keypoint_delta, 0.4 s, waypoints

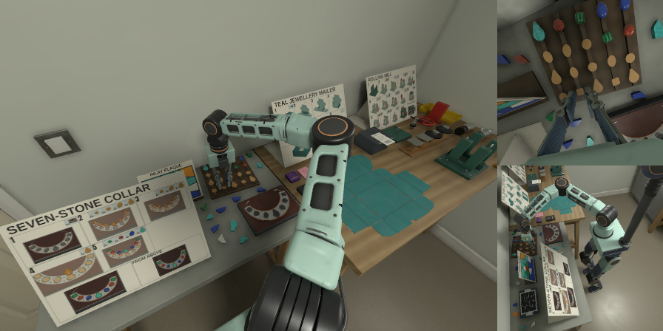R -101 646 589, 0 100 1, 93 -1 36, 23. Base. Head -29 43. Camera 1557, 0 68 73, 100 0 0

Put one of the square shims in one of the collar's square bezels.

R500514500 B500500500
